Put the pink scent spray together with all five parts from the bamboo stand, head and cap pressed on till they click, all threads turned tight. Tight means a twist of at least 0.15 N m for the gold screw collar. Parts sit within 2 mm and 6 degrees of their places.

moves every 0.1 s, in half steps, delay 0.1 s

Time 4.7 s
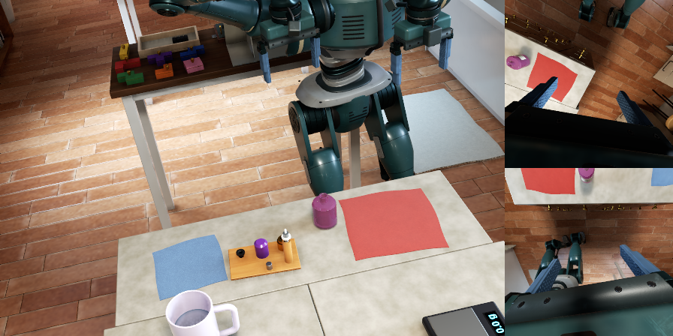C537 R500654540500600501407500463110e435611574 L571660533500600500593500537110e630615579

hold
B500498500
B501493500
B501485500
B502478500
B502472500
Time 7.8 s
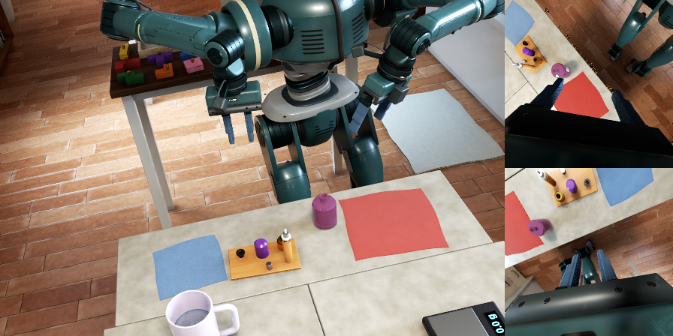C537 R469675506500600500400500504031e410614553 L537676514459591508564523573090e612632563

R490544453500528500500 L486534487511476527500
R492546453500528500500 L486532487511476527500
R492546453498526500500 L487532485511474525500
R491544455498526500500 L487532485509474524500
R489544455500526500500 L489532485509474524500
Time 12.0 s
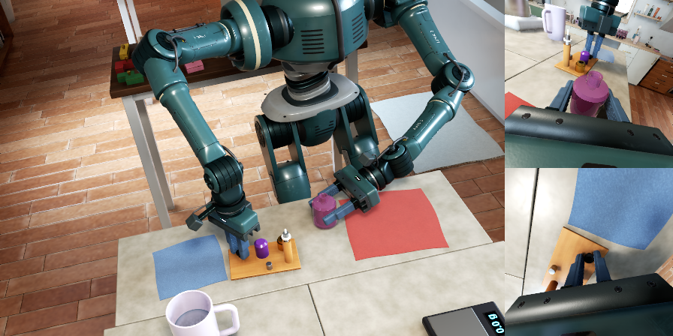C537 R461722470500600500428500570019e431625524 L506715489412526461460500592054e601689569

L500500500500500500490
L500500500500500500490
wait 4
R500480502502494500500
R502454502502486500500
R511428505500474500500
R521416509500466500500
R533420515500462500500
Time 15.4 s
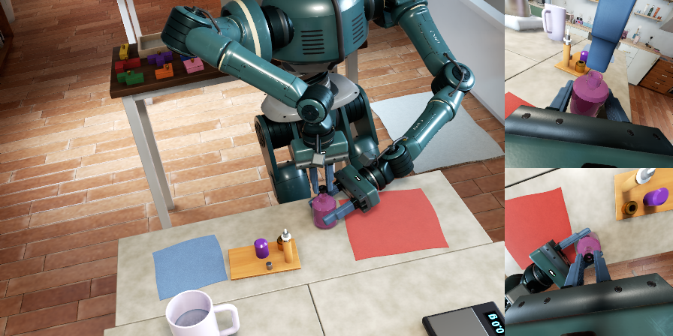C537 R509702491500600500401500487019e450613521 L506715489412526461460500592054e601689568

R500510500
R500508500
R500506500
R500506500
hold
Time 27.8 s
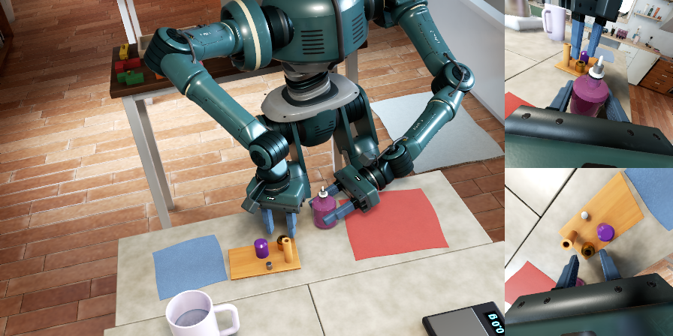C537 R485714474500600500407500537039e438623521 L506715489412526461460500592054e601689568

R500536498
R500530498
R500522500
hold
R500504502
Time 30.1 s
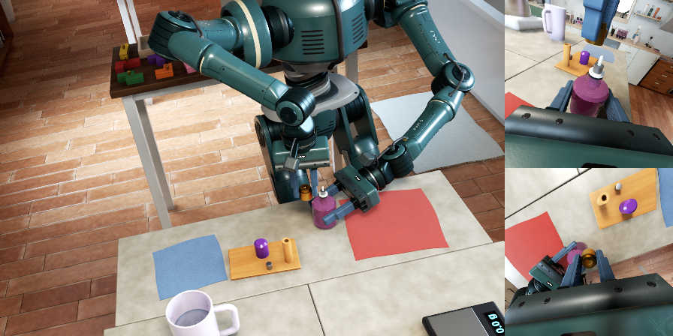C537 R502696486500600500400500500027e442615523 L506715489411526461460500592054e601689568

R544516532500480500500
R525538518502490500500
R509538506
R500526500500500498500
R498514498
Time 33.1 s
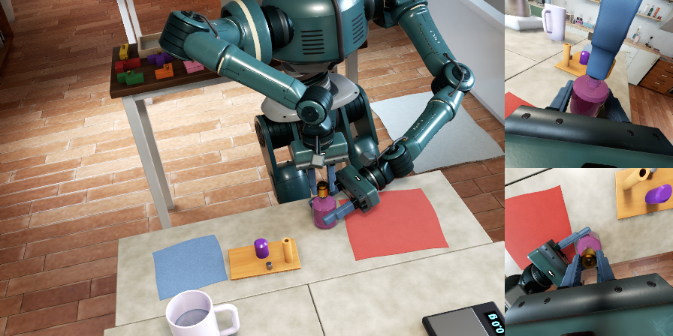C537 R510703492500600500401500487027e448615521 L506715489412526461460500592054e601689568

R500502498
R499502496
R497502497
hold
R498502502
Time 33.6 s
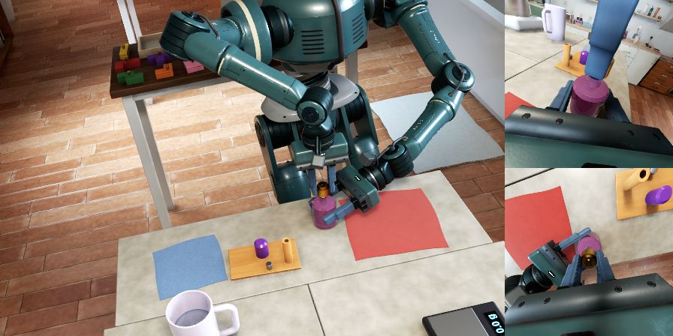C537 R510703492500600500401500487027e448615521 L506715489412526461460500592054e601689568

R497502503
R499502504
hold
R502502502
R504502501
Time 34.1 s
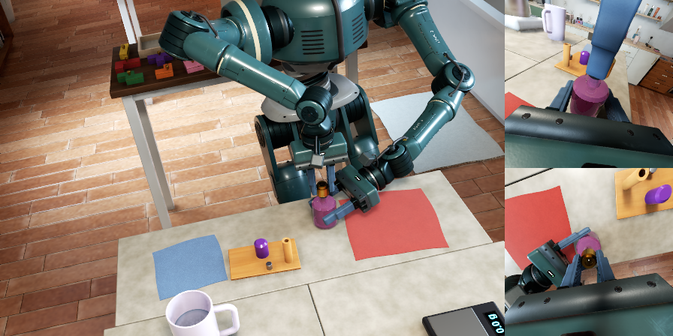C537 R509703492500600500401500487027e448615521 L506715489412526461460500592054e601689568

R502502500
R500502498
hold
hold
R498500500
R498498500
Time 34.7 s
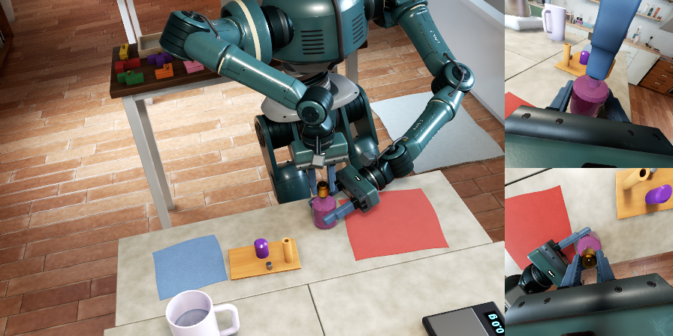C537 R510703492500600500401500487027e448615521 L506715489412526461460500592054e601689568

R500494500
R500492500
hold
hold
hold
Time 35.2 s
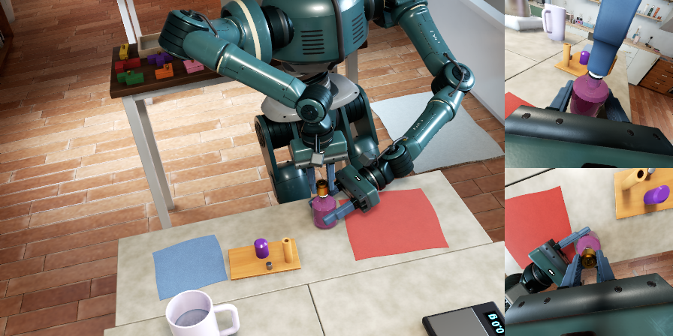C537 R509701492500600500401500487027e448614521 L506715489412526461460500592054e601689568

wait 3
R502504500
R502506500
R500506500
R500504500
R500506500
R500506500
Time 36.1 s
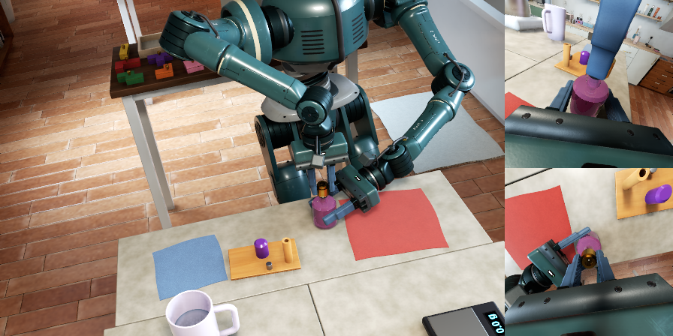C537 R509703492500600500401500487027e448615521 L506715489412526461460500592054e601689568

R500500500
hold
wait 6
R500502502
hold
R500504500
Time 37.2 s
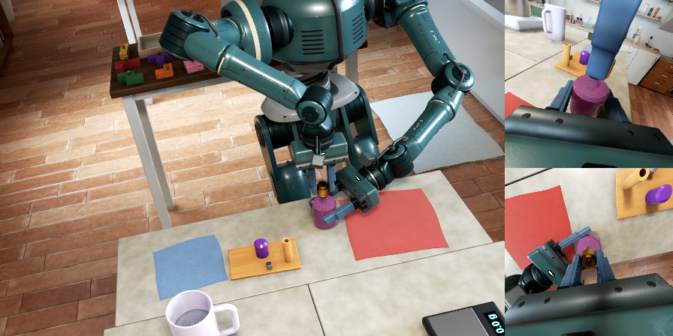C537 R510703492500600500401500487027e448615521 L506715489412526461460500592054e601689568

R502504498
R500502498
R501502496
R499502496
R496502499
hold
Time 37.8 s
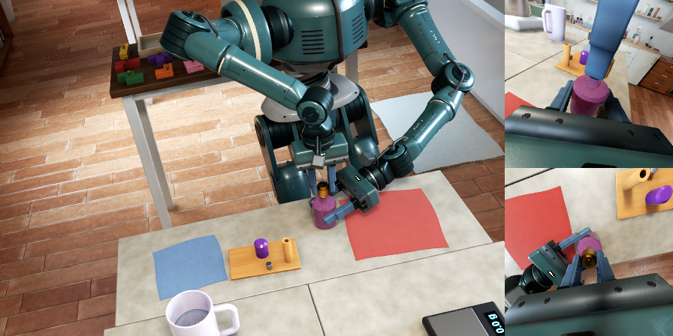C537 R510703492500600500401500487027e449615521 L506715489412526461460500592054e601689568

R498502502500500502500
hold
R499502504
hold
R502502502
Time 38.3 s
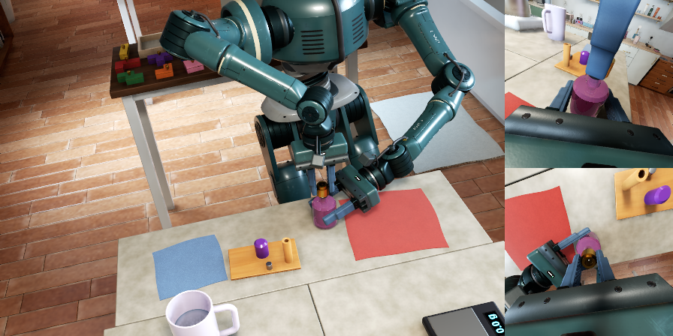C537 R509703492500600500401500487027e448614521 L506715489412526461460500592054e601689568

R502502500
hold
R500502498
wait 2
R498500500
R498498500
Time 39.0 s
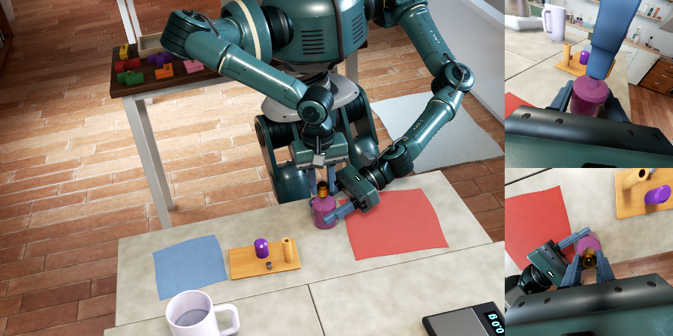C537 R509703492500600500401500487027e449614521 L506715489412526461460500592054e601689568

R500494498
R500492500
hold
R500498500
hold
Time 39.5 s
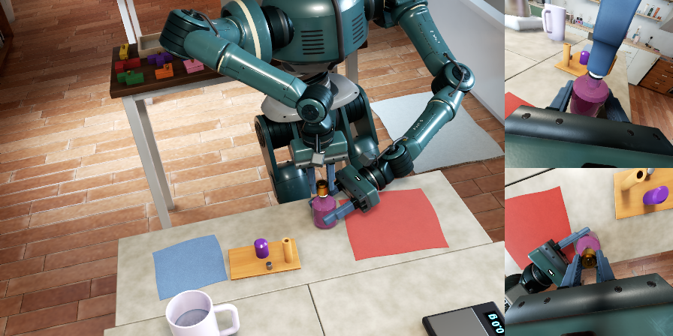C537 R509701492500600500401500487027e448614521 L506715489411526461460500592054e601689568

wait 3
R502504500
R502506500
R502506500
R500506500
R498506500
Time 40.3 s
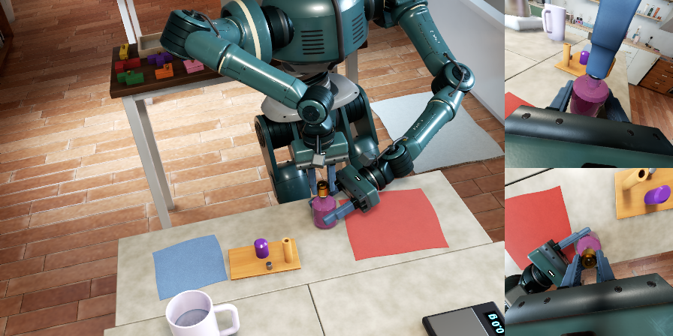C537 R510702492500600500401500487027e449614521 L506715489412526461460500592054e601689568

R498506500
R500500500
hold
hold
hold
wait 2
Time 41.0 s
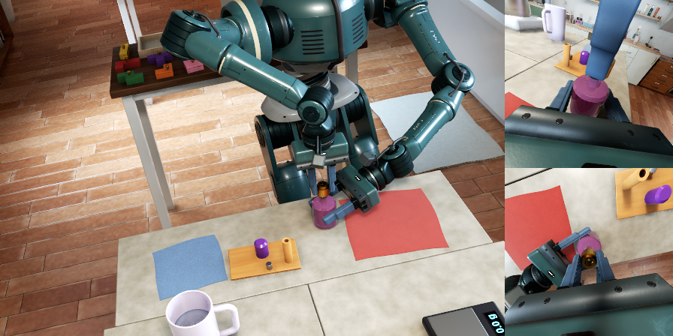C537 R510703492500600500401500487027e449614521 L506715489412526461460500592054e601689568

hold
R498500500
R498502502
R500502502
R502502500
R502504498
hold
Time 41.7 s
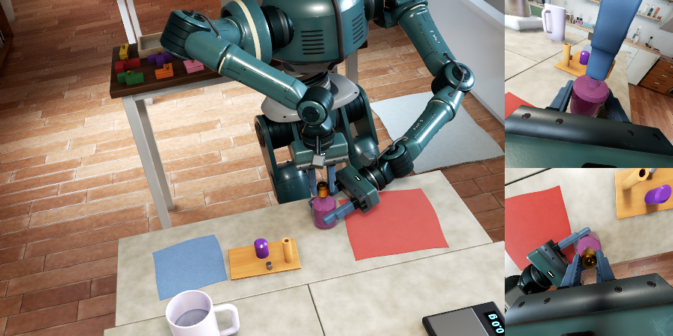C537 R509703492500600500401500487027e449614521 L506715489412526461460500592054e601689568

hold
R498500498
R498502498
R496502499
R498502502
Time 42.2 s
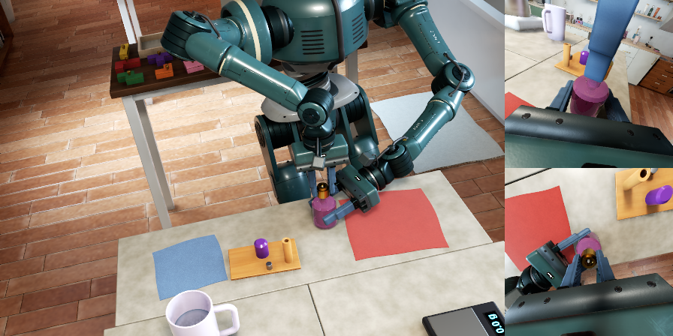C537 R509704492500600500401500487027e449615521 L506715489412526461460500592054e601689568

R498502502
R499504504500500500500
R501504504
hold
R502502502
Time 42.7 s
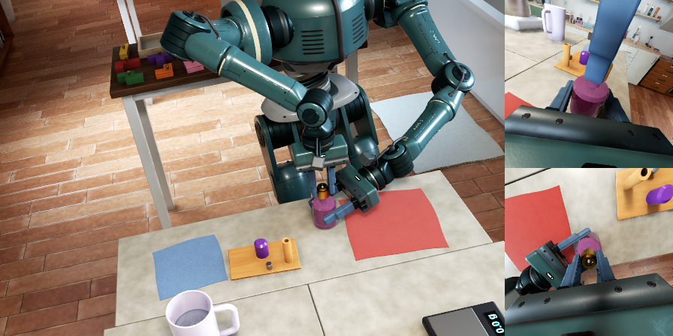C537 R509704492500600499401500487027e449615521 L506715489411526461460500592054e601689568

R502502500
R500502500
hold
R500498500
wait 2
R500500500500510500500
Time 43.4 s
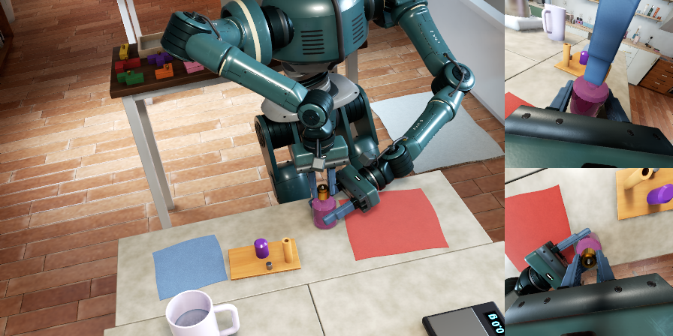C537 R510704492500600500401500487027e449615520 L506715489411526461460500592054e601689569

R500502500500546500500
R498504500500578500500
R498506500500594500500
R498506502502594500500
R498506502502596500500
